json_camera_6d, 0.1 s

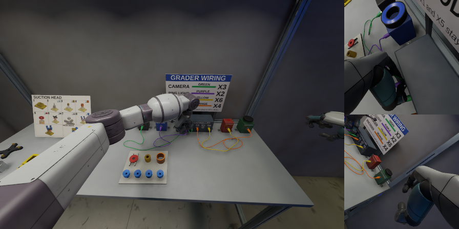R 710 81 569, 13 50 86, -45 -74 50, 17, tips 24 32 133, 25 84 135, 9 55 93. L 102 121 826, 45 73 52, 89 -43 -18, 0, tips 24 -41 133, 27 -69 135, 9 -56 79. Base. Camera 1494, 0 -82 -57
{"right": {"position": [0.710, 0.081, 0.569], "rotation": [-0.886, 0.445, -0.129, -0.446, -0.744, 0.498], "gripper": 0.017, "thumb": [0.024, 0.032, 0.133], "index": [0.025, 0.084, 0.135], "middle": [0.009, 0.055, 0.093]}, "left": {"position": [0.102, 0.121, 0.826], "rotation": [-0.090, -0.539, 0.838, 0.887, -0.425, -0.179], "gripper": 0.000, "thumb": [0.024, -0.041, 0.133], "index": [0.027, -0.069, 0.135], "middle": [0.009, -0.056, 0.079]}, "base": [0.000, 0.000, 0.000]}

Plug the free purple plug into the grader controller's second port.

{"right": {"position": [0.710, 0.081, 0.569], "rotation": [-0.886, 0.445, -0.129, -0.446, -0.744, 0.498], "gripper": 0.017, "thumb": [0.024, 0.032, 0.133], "index": [0.026, 0.084, 0.135], "middle": [0.009, 0.055, 0.093]}, "left": {"position": [0.102, 0.119, 0.829], "rotation": [-0.095, -0.542, 0.835, 0.887, -0.428, -0.176], "gripper": 0.000, "thumb": [0.025, -0.053, 0.127], "index": [0.029, -0.057, 0.128], "middle": [0.009, -0.056, 0.079]}, "base": [0.000, 0.000, 0.000]}
